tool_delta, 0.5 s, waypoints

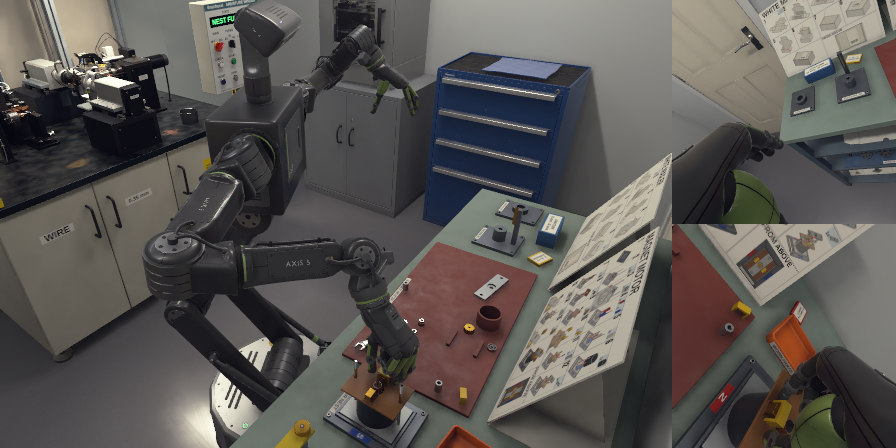R 80 675 571, -24 96 -17, 84 11 -53, 18, tips 14 22 124, 16 67 125, 6 44 67, -10 41 59, -22 41 53. L 165 469 1376, 0 100 0, -99 0 15, 96, tips 15 12 123, 21 -106 124, 4 -106 125, -13 -107 122, -28 -104 102. Base. Camera 775, -1 53 85, 100 1 0

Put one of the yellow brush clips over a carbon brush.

R494498481500500500503t500501500i498506501m500499507r500500505l501498505 L501499500t500500500 B500500500
